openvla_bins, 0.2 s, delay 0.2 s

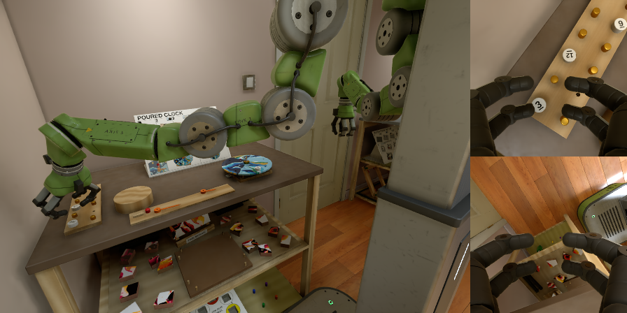R 521 -101 1031, 5 94 34, 1 34 -94, 30, tips 18 -23 131, 18 23 131, -18 23 131, -18 -23 131. L -469 141 598, -39 75 53, 47 -33 82, 32, tips 19 24 131, 18 -24 131, -18 -24 130, -18 24 131. Base. Camera 1211, -5 -94 -34

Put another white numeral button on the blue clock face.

128 128 128 128 128 128 60 128 128 128 128 128 128 128 128 128 128 128 128 128 129 128 128 128 128 65 128 128 128 128 128 128 128 128 128 128 128 128 128 128 128
